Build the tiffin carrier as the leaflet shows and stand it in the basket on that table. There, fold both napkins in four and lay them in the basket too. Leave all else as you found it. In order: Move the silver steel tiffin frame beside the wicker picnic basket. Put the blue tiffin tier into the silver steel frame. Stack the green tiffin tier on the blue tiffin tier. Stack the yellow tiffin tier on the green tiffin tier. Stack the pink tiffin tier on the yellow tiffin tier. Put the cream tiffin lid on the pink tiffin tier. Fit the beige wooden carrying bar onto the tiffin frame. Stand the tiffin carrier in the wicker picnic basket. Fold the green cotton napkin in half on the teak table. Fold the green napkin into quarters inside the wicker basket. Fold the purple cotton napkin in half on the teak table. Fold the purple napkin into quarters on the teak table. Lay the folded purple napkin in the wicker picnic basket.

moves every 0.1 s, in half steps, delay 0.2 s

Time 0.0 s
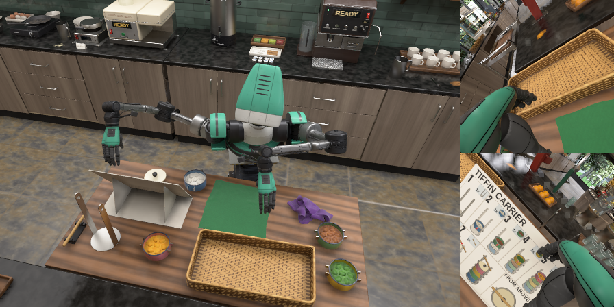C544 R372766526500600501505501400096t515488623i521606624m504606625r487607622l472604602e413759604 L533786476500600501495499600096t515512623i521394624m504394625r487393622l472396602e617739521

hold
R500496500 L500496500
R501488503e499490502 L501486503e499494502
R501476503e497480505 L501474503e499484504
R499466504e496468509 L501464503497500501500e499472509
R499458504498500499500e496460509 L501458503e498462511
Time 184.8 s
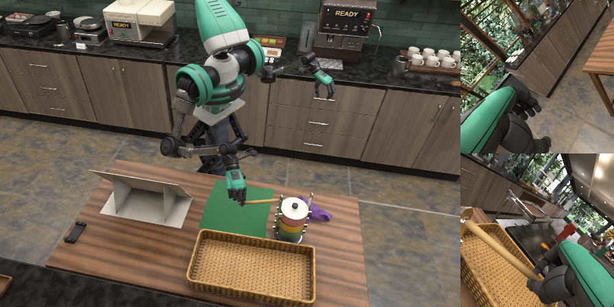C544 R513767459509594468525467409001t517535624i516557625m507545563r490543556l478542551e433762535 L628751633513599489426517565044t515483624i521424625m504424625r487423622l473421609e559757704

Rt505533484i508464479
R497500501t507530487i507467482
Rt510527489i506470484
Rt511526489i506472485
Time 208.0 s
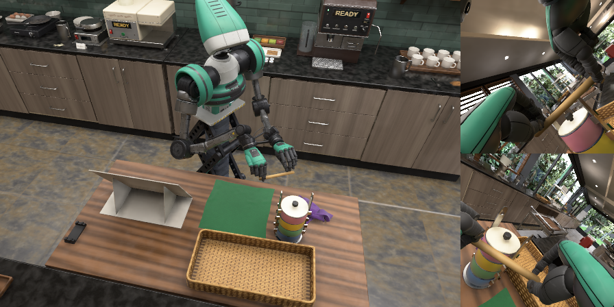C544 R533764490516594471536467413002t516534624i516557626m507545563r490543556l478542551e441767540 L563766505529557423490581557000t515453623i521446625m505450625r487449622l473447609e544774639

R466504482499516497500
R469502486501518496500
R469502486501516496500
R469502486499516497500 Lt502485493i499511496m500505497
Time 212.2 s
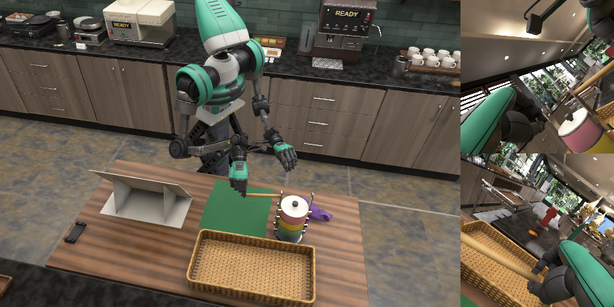C544 R515766471507594465494466406002t516534624i517557626m507545563r490543556l478542551e442768540 L563765505529557423490581557000t515456624i522446626m504450625r487449622l473447609e544774639

R517500500
R519500501
R512500501
R504498501e500496493
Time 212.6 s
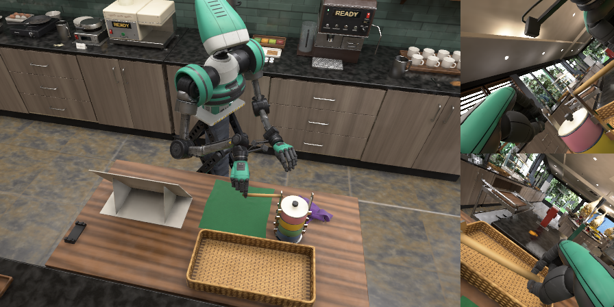C544 R518766471507594466494466406002t516534624i517557626m507545563r490543556l478542551e444768540 L563765505529557423490581557000t515456624i522446626m504450625r487449622l473447609e544774639

hold
hold
R517500500
R536500498
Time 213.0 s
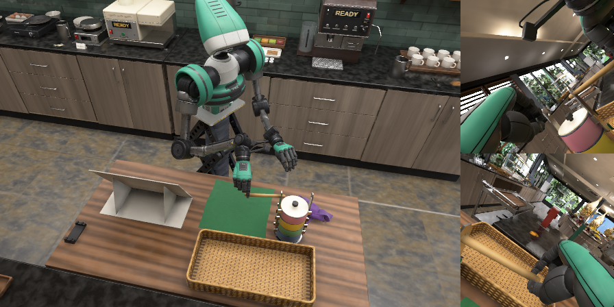C544 R519766471507594465494466406002t516534624i517557626m507545563r490543556l478542551e445767539 L563766505529557423490581557000t515456624i522446626m504450625r487449622l473447609e544774639

R546500497
R547500498t502516494i501484493
R546500500
R544498499500500500500
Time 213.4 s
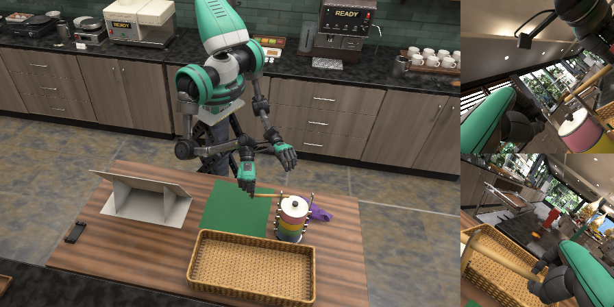C544 R526766470507594465494466406002t516534624i517557626m507545563r490543556l478542551e452767537 L563765505529557423490581557000t515456624i522446626m504450625r487449622l473447609e544774639

R544500499
R544500499
R542500499
R539498500
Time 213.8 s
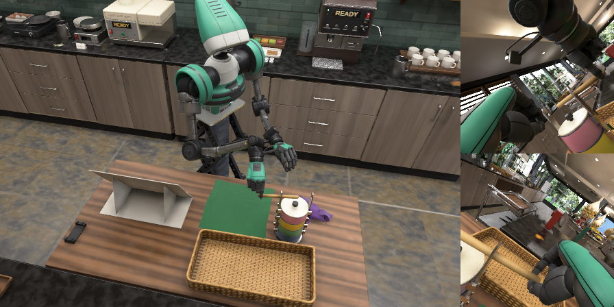C544 R535766470506594466494466406002t516534624i516557625m507545563r490543556l478542551e461766536 L563765505529557423490581557000t515456624i522446626m504450625r487449622l473447609e544774639

R533498498
R527500499
R514500500
hold
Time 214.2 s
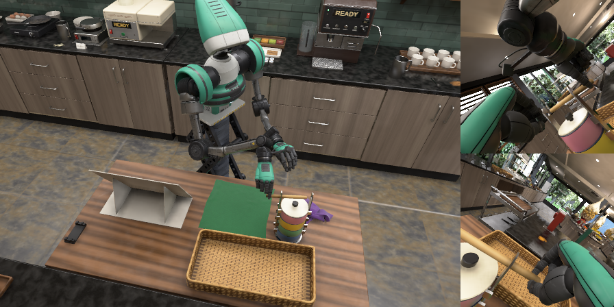C544 R543766469506594465494466406002t516534624i516557625m507545563r490543556l478542551e467764536 L563765505529557423490581557000t515456624i522446626m504450625r487449622l473447609e544774639

hold
R503498499
R506498499
R507498500
hold
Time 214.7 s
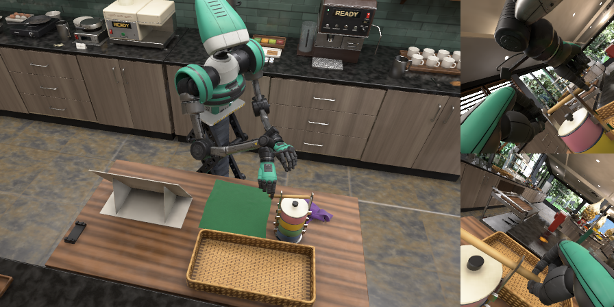C544 R545766469507594465494466406002t516534624i516557625m507545563r490543556l478542551e468764536 L563765505529557423490581557000t515456624i522446626m504450625r487449622l473447609e544774639

R503498499
hold
hold
hold
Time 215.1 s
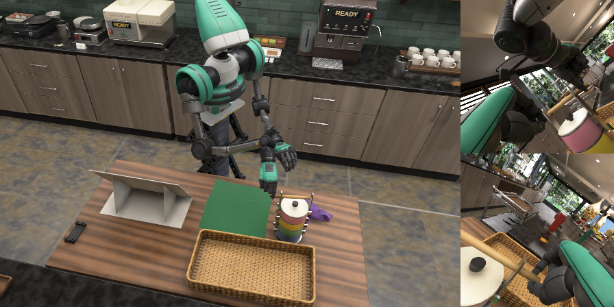C544 R546766469507594465494466406002t515534624i516557625m507545563r490543556l478542551e469764536 L563765505529557423490581557000t515456624i522446626m504450625r487449622l473447609e544774639

R502500501
R506500502
R509500501
R510500500
R508500498
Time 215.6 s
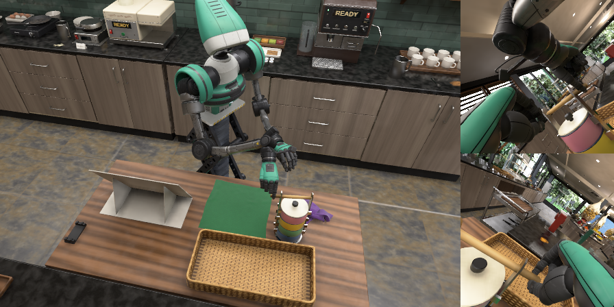C544 R547766469507594465494466406002t516534624i516557625m507545563r490543556l478542551e470764536 L563765505529557423490581557000t515456624i522446626m504450625r487449622l473447609e544774639

R507498500
hold
hold
hold
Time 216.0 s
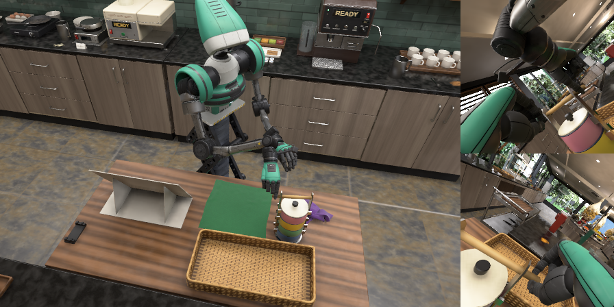C544 R548766469507594465494466406002t516534624i516557625m507545563r490543556l478542551e471763536 L563766505529557423490581557000t515456624i522446626m504450625r487449622l473447609e544774639

R507500500
R513500499
R517500500
R514500500
hold
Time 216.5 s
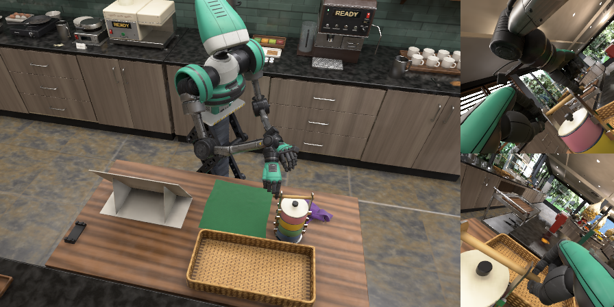C544 R550766469507594465494466406002t515534624i516557625m507545563r490543556l478542551e473763536 L563765505529557423490581557000t515456624i522446626m504450625r487449622l473447609e544774639

hold
R500500500
hold
Rt502512496i502489496
Rt501504499i501496499
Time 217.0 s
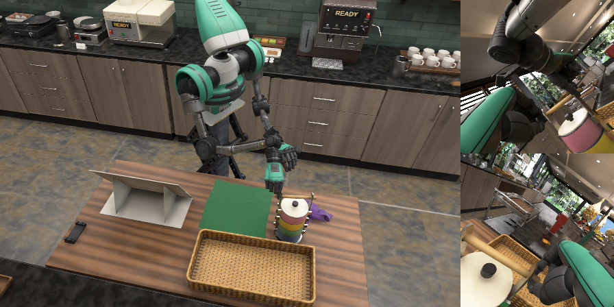C544 R551766469507594465494466406002t516534624i516557625m507545563r490543556l478542551e474762536 L563765505529557423490581557000t515456624i522446626m504450625r487449622l473447609e544774639

R500500500502500501500t500499500i500501500
Rt500499500i500501500
Rt500498500i499501500
Rt500498500i499502500
Rt500494500i499507500m500500502r500499501l500499501
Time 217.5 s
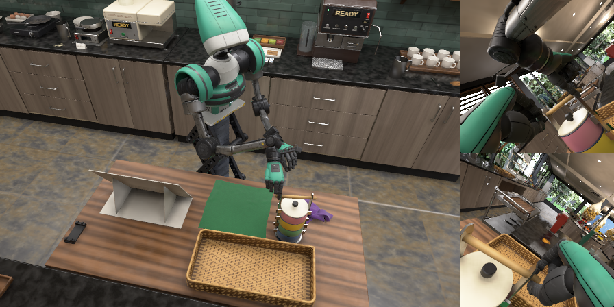C544 R551766469506594466494466406005t515532624i516559626m507545563r490543556l478542551e474762536 L563765505529557423490581557000t515456624i522446626m504450625r487449622l473447609e544774639

Rt500492500i499510499m500498504r500499502
Rt500495500i500508500m500499507r500498506l501498505
Rm500500504r500499504l501499504
Rm500500503l501498504
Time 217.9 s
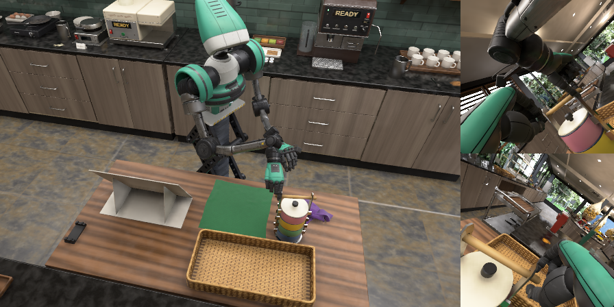C544 R551766469506594466494466406016t515525624i515568625m507543567r490542558l478540553e474762536 L563765505529557423490581557000t515456624i522446626m504450625r487449622l473447609e544774639

Rm499500502r500498503l501499503
Rr500498503
Rm500500502r500499503l500500502
Rm500500502r500500502
Rm500500502l500500501
